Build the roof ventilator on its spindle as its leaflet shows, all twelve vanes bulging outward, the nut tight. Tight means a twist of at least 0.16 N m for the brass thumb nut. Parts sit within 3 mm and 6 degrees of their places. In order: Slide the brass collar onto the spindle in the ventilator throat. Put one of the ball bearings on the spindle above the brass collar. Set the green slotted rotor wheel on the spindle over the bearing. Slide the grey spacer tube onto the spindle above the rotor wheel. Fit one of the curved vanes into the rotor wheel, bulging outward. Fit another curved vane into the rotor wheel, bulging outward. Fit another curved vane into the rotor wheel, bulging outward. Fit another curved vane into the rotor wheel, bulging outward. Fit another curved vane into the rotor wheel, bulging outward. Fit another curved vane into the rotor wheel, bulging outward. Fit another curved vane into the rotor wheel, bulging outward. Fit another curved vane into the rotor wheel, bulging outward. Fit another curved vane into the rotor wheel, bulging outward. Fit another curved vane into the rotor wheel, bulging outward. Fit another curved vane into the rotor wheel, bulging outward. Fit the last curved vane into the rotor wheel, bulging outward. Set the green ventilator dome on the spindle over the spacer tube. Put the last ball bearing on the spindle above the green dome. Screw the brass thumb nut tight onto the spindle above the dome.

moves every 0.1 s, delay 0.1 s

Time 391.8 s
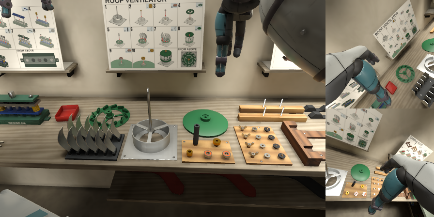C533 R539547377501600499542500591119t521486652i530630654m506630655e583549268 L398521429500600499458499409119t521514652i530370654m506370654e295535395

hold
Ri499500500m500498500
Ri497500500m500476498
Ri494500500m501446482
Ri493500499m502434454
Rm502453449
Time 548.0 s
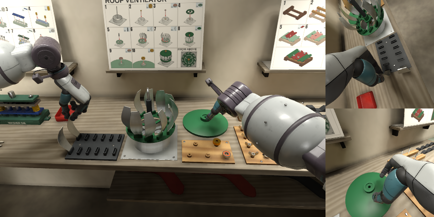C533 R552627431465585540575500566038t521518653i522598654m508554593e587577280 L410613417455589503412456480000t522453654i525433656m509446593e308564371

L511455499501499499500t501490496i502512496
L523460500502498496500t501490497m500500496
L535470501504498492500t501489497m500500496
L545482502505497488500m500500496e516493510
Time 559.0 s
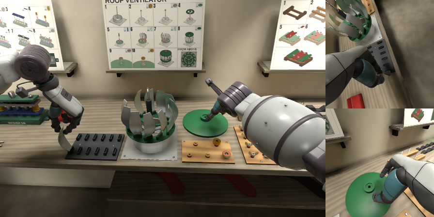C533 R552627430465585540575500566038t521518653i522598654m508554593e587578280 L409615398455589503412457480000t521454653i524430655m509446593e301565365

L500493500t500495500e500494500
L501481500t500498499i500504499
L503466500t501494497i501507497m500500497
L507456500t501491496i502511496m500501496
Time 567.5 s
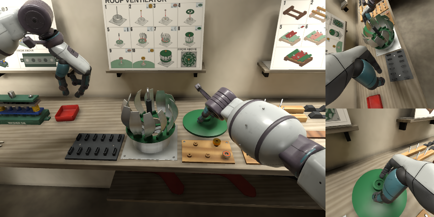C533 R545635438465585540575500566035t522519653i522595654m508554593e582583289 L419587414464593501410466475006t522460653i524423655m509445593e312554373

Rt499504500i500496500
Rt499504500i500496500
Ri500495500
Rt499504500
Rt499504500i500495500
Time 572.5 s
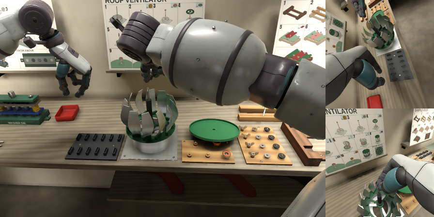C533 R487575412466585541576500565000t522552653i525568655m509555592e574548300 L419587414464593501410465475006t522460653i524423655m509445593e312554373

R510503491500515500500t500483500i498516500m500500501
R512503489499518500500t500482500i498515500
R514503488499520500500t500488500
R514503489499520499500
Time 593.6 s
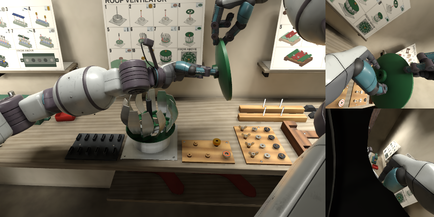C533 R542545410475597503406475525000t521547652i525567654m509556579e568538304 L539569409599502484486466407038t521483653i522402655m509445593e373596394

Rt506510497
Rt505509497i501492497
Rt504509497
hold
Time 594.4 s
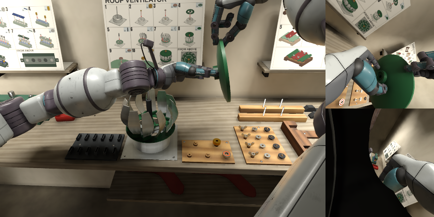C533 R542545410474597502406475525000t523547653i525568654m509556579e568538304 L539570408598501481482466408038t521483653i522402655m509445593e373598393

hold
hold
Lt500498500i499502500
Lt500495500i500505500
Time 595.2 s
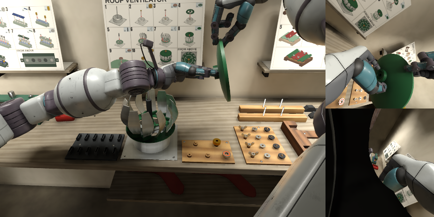C533 R542545410474597503406475525000t523547653i525569655m509556579e568538304 L539570408598500481482465408030t521477653i522408655m509445593e373599393

Lt501496500i501506500
Lt501496500i501506500
Lt500496500i500501500
Lt500495499i500506499m500501499
Lt501487497i502514496m500501496
Lt502479495i504523494
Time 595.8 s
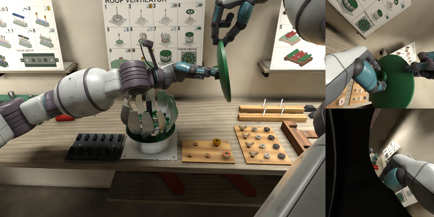C533 R542545410474597502406475525000t523547653i525568655m509556579e568538304 L539570408598500481482465408024t521474653i522413655m509445593e373599393

Lt502477494i504523493m500500496
Lt502476494i503523493m500500496
Lt502479495i502520494m500500496
Lt502477495i502522494m500500496
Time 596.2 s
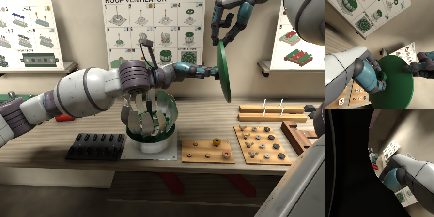C533 R542545410474597502406475525000t523547653i525568655m509556579e568538304 L539570408598500481482466408020t521472653i524417654m509446588e373599393

Rt500509497i501492497 Li503521494m500500496
Lt502482496i503516496m500500498
Lt501494499i501505499m500500501
Lt500501500i500499500m500500503
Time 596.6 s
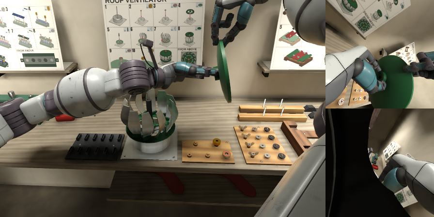C533 R542545410474597502406475525000t523547653i525568654m509556579e568538304 L539570408598500481482466408021t521473653i523417654m509446583e373599393

Lm500500502
L500501500i499499500
Lt500500499
Lt499502500i499498500
Lt500504500i499493500m500500502
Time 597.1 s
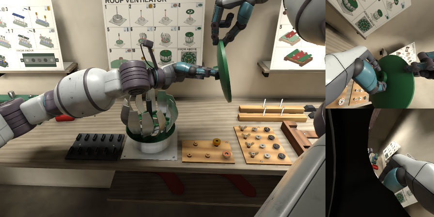C533 R542545410474597502407475525000t523547653i525568654m509556579e568538304 L539570408598500481482465408025t522475653i523414655m509446586e373599393

Lt500504500i499492499m500500503
Lt500502500i499494500m500500506
Lt500500501i500498500
Lt500498500
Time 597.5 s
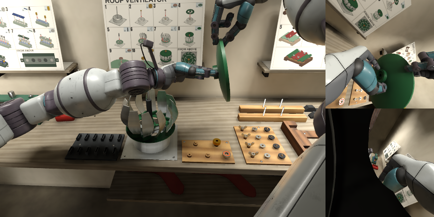C533 R542545410474597503407475525000t522547653i525568654m509556579e568538304 L539570408598500481482465408032t521479653i521406654m509446590e373599393

Li500501500m499500502
L500500499t500499500
L500501499
L501502500
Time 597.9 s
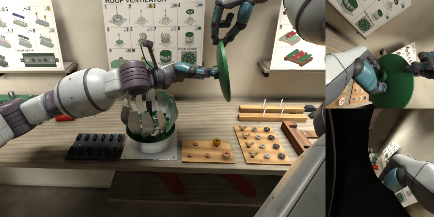C533 R542545410474597503407475525000t522547653i525568654m509556579e568538304 L539570408598500481482465408030t521477653i522407654m508446593e373599393

L501502500
hold
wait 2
Lt500496500i500503500
Lt500495500i500504500
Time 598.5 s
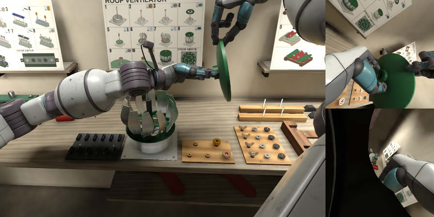C533 R542545410474597503407475525000t522547653i525568654m509556579e568538304 L539571408598500481482465408030t521477653i522407654m508446593e374599393

Lt500495500i500504500
Lt500495500i500504500
Lt500496500i501504500
Lt500499500i500501500
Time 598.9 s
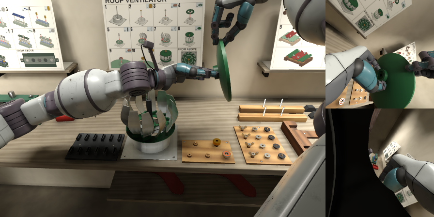C533 R542545410474597503407475525000t522547653i525568654m509556579e568538304 L539571408598500481482465408023t521472654i522411655m508446593e374599393

Lt501493499i501507499m500499499
Lt501485497i502515497m501500496
Lt502479495i503521495
Lm500500496
Lt501479495i503522495m500500496
Lm500500496
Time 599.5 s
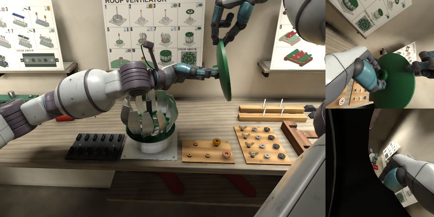C533 R542545410474597503406475525000t522547653i525568654m509556579e568538304 L539571408598500481482465408020t522469653i522412654m509446589e374599393

Lm500500496
Rt500508497
Lm500500496
Rt500504499i501496499
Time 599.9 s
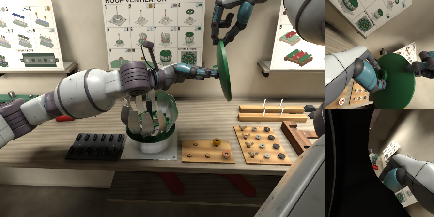C533 R542545410474597503406475525000t522547653i525568654m509556579e568538304 L539571408598500481482465408020t522470653i522413655m509446584e374599393

Rt500501500i500501500 Lm500500497
Rt500499500 Lm500499498
Ri500501500
Rt500499500
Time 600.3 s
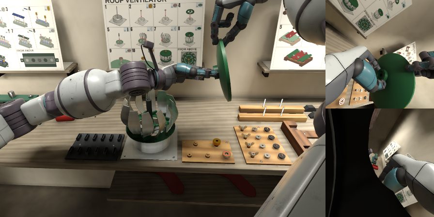C533 R542545410474597503407475525000t522545653i525570655m509556579e568538304 L539571408598500481482465408020t522470653i522413655m509445580e374599393

Rt500499500i499501500
Rt500495500i499505500m500500501
Rt500490500i499509500m500501504
Rt500488500i499512500m500498508
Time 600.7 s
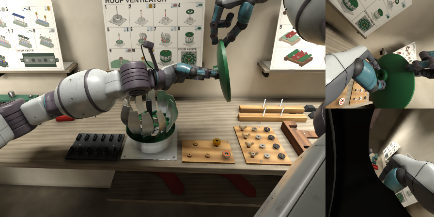C533 R542545410474597502407475525002t522542653i524572655m509556579e568538304 L539571408598500481482465408020t520470653i522413655m509445579e374599393

Rt499488500i498513500m500498510
Rt499491500i498511500
Ri499507500m500500503
Rm500500503 Lt504479495i503521495m500499499
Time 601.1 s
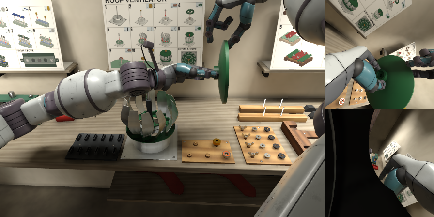C533 R542545410474597502407475525022t521528653i522587655m509554590e568538304 L539571408598500481482465408020t520470653i522413655m509445579e374599393

hold
Rt500499500
Rm500500501
hold
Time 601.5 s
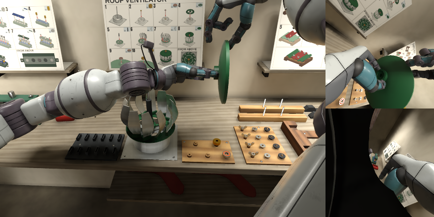C533 R542545410474597502407475525025t521526653i522589655m509554592e568538304 L539571408598500481482465408021t521470653i522413655m509444579e374599393

hold
R506498499
R512494498
R513486498
R512479499501500500500
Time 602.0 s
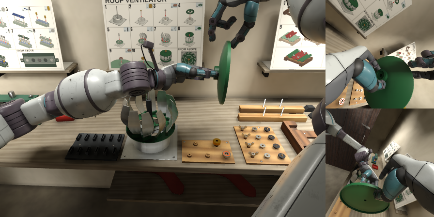C533 R545543409474597503407474525025t521526653i522589655m509554592e567538304 L539571408598500481482465408021t521470653i522413655m509444579e374599393

R514478497503498497500
R519482494506495494500
R524491490509494491500
R528499488510493490500
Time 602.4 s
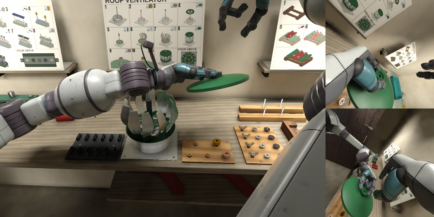C533 R552535408479597508404478519025t521526653i522589655m509554592e564533306 L539571408598500481482465408021t521470653i522413655m509444579e374599393

R529504486511492489500 L500499500501500502500
R527506487511491489500 L500498500501500505500
R525508486511491489500 L499496500502500508500
R522509486511491489500 L499495499502501510500
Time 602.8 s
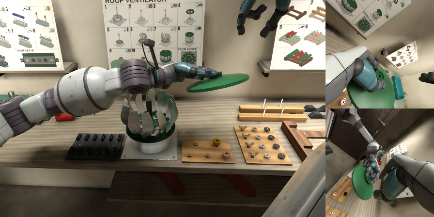C533 R565537403492597521401490505025t521526653i522589655m509554592e569531299 L539570408598505481483466408021t521470653i522413655m509444579e373597393

R520513485511490489500 L499495500503501513500e501464506
R517516485510490489500 L499495500504501515500e503460506
R514519485509489489500 L499493500504500515500e505462504
R512521486509488489500 L499494499503500515500e508465503
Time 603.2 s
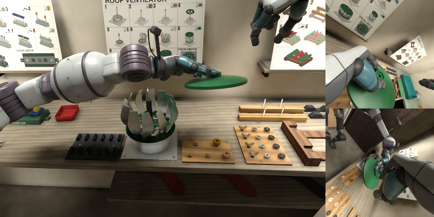C533 R573543398503593536401507490025t521526653i522589655m509554592e576534289 L538570408595523480489468406021t521470653i522413655m509444579e374584396

R511521486510488489500 L499493499503501515500
R512523485509488489500 L499495500503501516500
R512521485509488489500 L500493500504501516500
R511522485509488489500e515512470 L500494499504501516500
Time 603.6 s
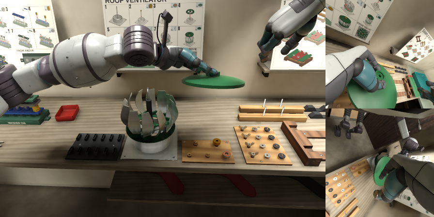C533 R578552393510586549406525475025t521526653i522589655m509554592e584540278 L538568408588543481494470405021t521470653i522413655m509444579e377571396

R509522486509488489500e513509470 L500495500503500515500
R508520486509488488500e512510472 L500493500503500515500
R505520488508487488500 L500495499503501515500
R503517490508487489500 L500493500504501515500
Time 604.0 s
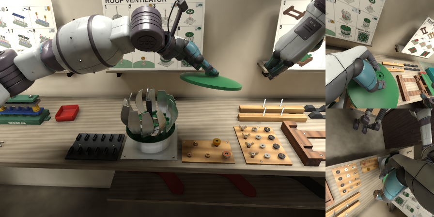C533 R582560387514577562418544464025t521526653i522589655m509554592e590544266 L537567408577562483500474403021t521470653i522413655m509444579e384560396

R500519491506486489500 L499497500504501516500
R499518491506486489500 L498496501504500516500e517471494
R498516492506486489500 L497497500504500515500
R498516492506486489500 L495497500503500515500
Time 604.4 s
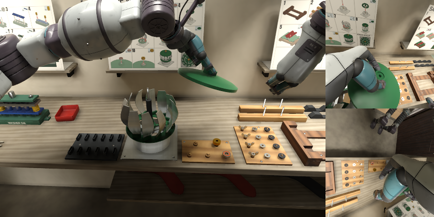C533 R582568384512568572435560454025t521526653i522589655m509554592e593549257 L536566409561578486504480402021t521470653i522413655m509444579e391549394

R498516492506486488500 L494497500503500516500
R498517492506486488500 L493498501504501516500
R499516492506486489500 L493499501504501516500
R498516493505486489500 L492499501504500516500
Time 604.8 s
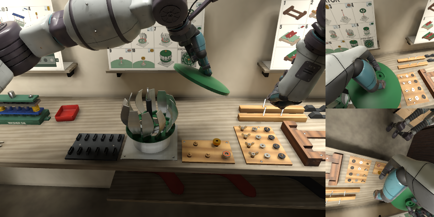C533 R581574381507560580456574449025t521526653i522589655m509554592e595553250 L532566409543590490506486401021t522470653i522413655m509444579e397541391

R497515494505486489500e503505484 L492499501504500516500e516480491
R497514495505486488500 L491500501504501516500e516480491
R497514495505486488500 L492499501504501516500e516483491
R495514496504486489500 L491499501504500516500e516485491
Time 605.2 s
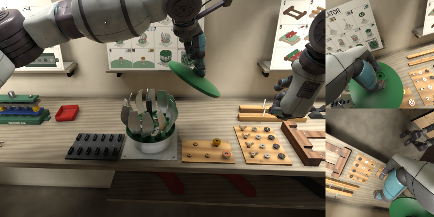C533 R580580379500553585480583448025t521526653i522589655m509554592e596556243 L528566410522597495508493401021t522470653i522413655m509444579e403533388

R496514497503486489500 L488501501503500516500e513487492
R496513499503485488500 L483501502503501515500e506488494
R495513498503485488500 L472502502503501512500e492490498
R494512498503485488500 L462502502502500509500e477493502
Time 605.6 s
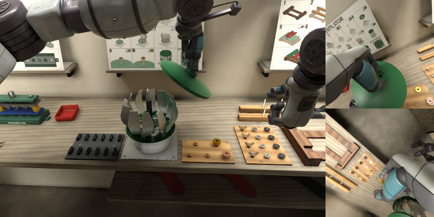C533 R578585378490550586505587451025t521526653i522589655m509554592e597558239 L521567411501600499508499400021t522470653i522413655m509444579e408528385

R494511498504486488500 L456502503501500505500e466497505
R494511498504486488500 L456501503e461500506
R496513498503486489500 L457504502500500501500e459503506
R497512499503486489500 L460505502e461505505
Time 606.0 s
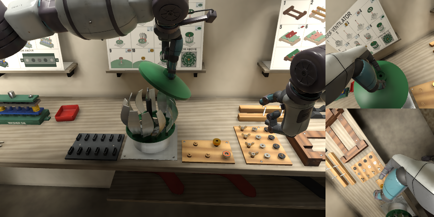C533 R575590377480548585529586459025t521526653i522589655m509554592e597561235 L503568412495600501508502400021t522470653i522413655m509444579e395527387

R497510499502488491500 L464508502e464507504
R497507499502492494500 L468510502e468507503
R498503500501496497500 L474508502e475504501
L482506501
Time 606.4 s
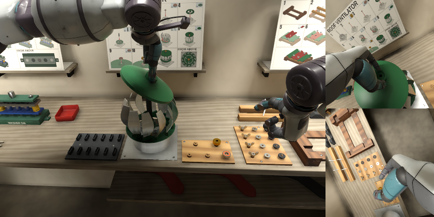C533 R573594377472548583545583467025t521526653i522589655m509554592e597563232 L489571413495600501508502400021t522470653i522413655m509444579e380529389

L491503500
hold
R501500499
hold
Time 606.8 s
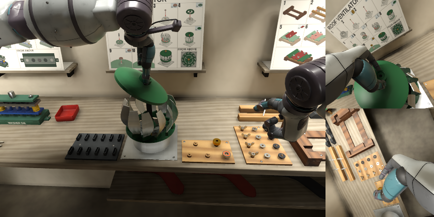C533 R573594377472548583545583467025t521526653i522589655m509554592e597563232 L485572413494600501508502400021t522470653i522413655m509444579e375530389

hold
hold
L499499500500500498500
L499499500500500496500
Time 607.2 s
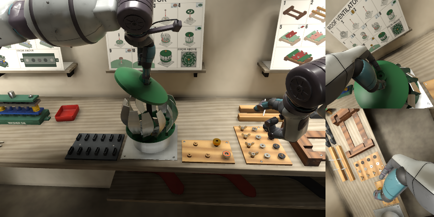C533 R573594377472548583545583467025t521526653i522589655m509554592e597563232 L485572413494600501508501400021t522470653i522413655m509444579e375530389

L498498500501500493500
L498497500501500491500
L497497500501500490500
L497499499501500489500
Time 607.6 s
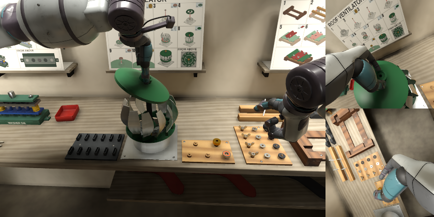C533 R573594377472548583545583467025t521526653i522589655m509554592e597563232 L485572413505600502508502400021t522470653i522413655m509444579e370532389

L497500500501500489500
L497500500501500488500
L497501500501500488500e478510499
L497502499501500488500
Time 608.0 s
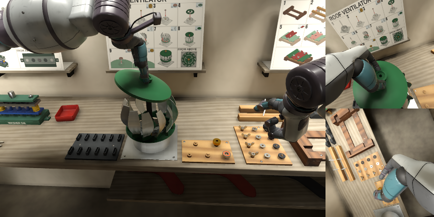C533 R573594377472548583545583467025t521526653i522589655m509554592e597563231 L485572413521598504508502400021t522470653i522413655m509444579e362537390

L497501499501500488500
L497502500501500488500
L497502500501500489500
L498502500500500490500
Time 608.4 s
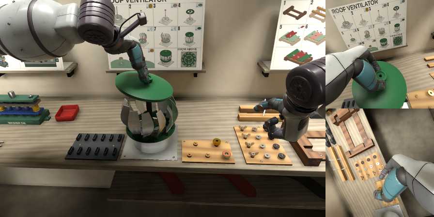C533 R573594377472548583545583467025t521526653i522589655m509554592e597563231 L484572413537593505509502400021t522470653i522413655m509444579e353542389

L498500500501500491500
L499501500501500494500
L499501500500500497500
hold
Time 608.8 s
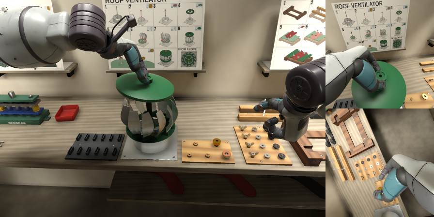C533 R573594377472548583545583467025t521526653i522589655m509554592e597563232 L484573413546588506509502400021t522470653i522413655m509444579e348547389

hold
L500500500500500498500
L499500500500500495500
L498501500501500493500e487505497
